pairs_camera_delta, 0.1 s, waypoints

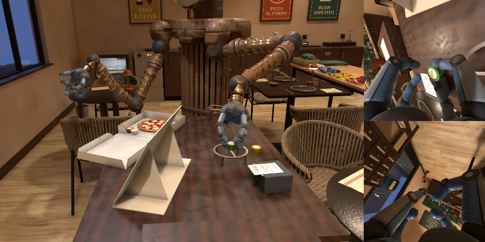R -660 -162 1660, -39 77 -51, 80 1 -59, 15, tips 0 0 179, 34 0 132, 0 34 132, -35 0 132. L 200 85 1171, -19 88 -43, -53 28 80, 44, tips 0 37 178, 29 0 175, 0 -27 175, -38 -2 179. Base. Camera 624, -2 -94 -33

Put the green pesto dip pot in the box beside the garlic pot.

R: position x=+0 y=+0 z=+0 rotation rx=+0.4 ry=+0.2 rz=-0.7 grip=+1 thumb thumb_x=+0 thumb_y=-1 thumb_z=+0 index index_x=+0 index_y=+0 index_z=+0 middle middle_x=+0 middle_y=+0 middle_z=+0 ring ring_x=+0 ring_y=+1 ring_z=+1 | L: position x=-42 y=-6 z=+32 rotation rx=+1.2 ry=+6.5 rz=+2.4 grip=-14 thumb thumb_x=+0 thumb_y=-6 thumb_z=-2 index index_x=+0 index_y=+0 index_z=+0 middle middle_x=+0 middle_y=+0 middle_z=+0 ring ring_x=+9 ring_y=+7 ring_z=-4 | base forward=+0 left=+0 turn_left=+0.0
